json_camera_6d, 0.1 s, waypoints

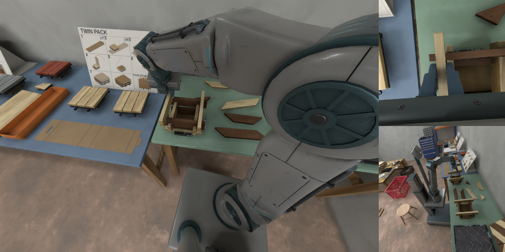R -84 -143 546, 5 22 97, 99 12 -8, 13. Base. Camera 1320, 0 -56 -83
{"arm": {"position": [-0.084, -0.143, 0.546], "rotation": [0.133, -0.968, 0.213, 0.990, 0.120, -0.075], "gripper": 0.013}, "base": [0.000, 0.000, 0.000]}

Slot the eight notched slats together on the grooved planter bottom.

{"arm": {"position": [-0.084, -0.146, 0.548], "rotation": [0.141, -0.963, 0.229, 0.989, 0.125, -0.083], "gripper": 0.000}, "base": [0.000, 0.000, 0.000]}
